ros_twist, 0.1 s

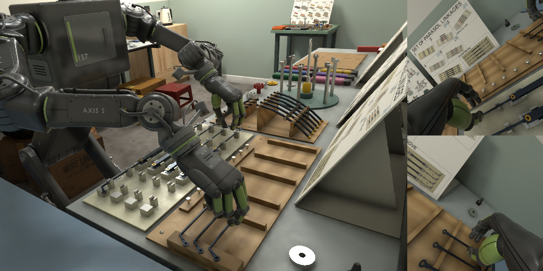R 700 -234 46, 9 0 -100, 100 0 9, 14, tips 15 32 124, 23 61 125, 6 62 125, -10 40 66, -21 39 60. L 523 87 67, 8 1 -100, -100 -5 -8, 14, tips 15 -32 124, 24 -62 126, 6 -61 125, -10 -40 66, -21 -39 59. Base. Camera 934 -618 420, -52 74 -43, 83 56 -6

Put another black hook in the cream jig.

right_twist: {linear: {x: -0.002, y: 0.003, z: -0.055}, angular: {x: 0.00, y: 0.00, z: 0.00}}
right_gripper: {position: 0.015}
right_thumb: {thumb_x: 0.000, thumb_y: 0.000, thumb_z: 0.000}
right_index: {index_x: 0.000, index_y: 0.000, index_z: 0.000}
right_middle: {middle_x: 0.000, middle_y: 0.000, middle_z: 0.000}
right_ring: {ring_x: 0.000, ring_y: 0.000, ring_z: 0.000}
right_little: {little_x: 0.000, little_y: 0.000, little_z: 0.000}
left_twist: {linear: {x: 0.000, y: 0.000, z: 0.000}, angular: {x: 0.00, y: 0.00, z: 0.00}}
left_gripper: {position: 0.014}
left_thumb: {thumb_x: 0.000, thumb_y: 0.000, thumb_z: 0.000}
left_index: {index_x: 0.000, index_y: 0.000, index_z: 0.000}
left_middle: {middle_x: 0.000, middle_y: 0.000, middle_z: 0.000}
left_ring: {ring_x: 0.000, ring_y: 0.000, ring_z: 0.000}
left_little: {little_x: 0.000, little_y: 0.000, little_z: 0.000}
cmd_vel: {linear: {x: 0.000, y: 0.000}, angular: {z: 0.00}}
